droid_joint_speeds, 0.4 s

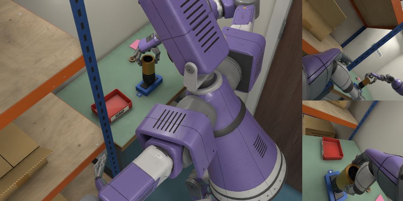R joints 109 85 -96 125 77 -45 11, 432 -269 157, 0 0 -100, 84 55 0, 51, tips 15 14 124, 24 80 125, 6 80 125, -10 43 56. L joints 8 113 -66 128 50 76 77, 229 243 230, 4 -100 -3, -100 -3 -8, 96, tips 15 12 123, 21 -106 124, 4 -106 125, -13 -107 122. Torso joints 444. Base. Camera -139 625 1170, 34 -54 -77, -86 -50 -3

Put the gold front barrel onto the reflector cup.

[0.13, -0.26, -0.18, 0.42, -1.21, -1.02, 2.54, 0.63, 0.000, 0.000, 0.000, 0.000, 0.000, 0.000, 0.000, 0.000, 0.000, 0.000, 0.000, 0.000, 0.00, 0.01, 0.00, 0.00, 0.00, 0.00, 0.00, 0.00, 0.000, 0.000, 0.000, 0.000, 0.000, 0.000, 0.000, 0.000, 0.000, 0.000, 0.000, 0.000, -0.002, 0.000, 0.000, 0.000]
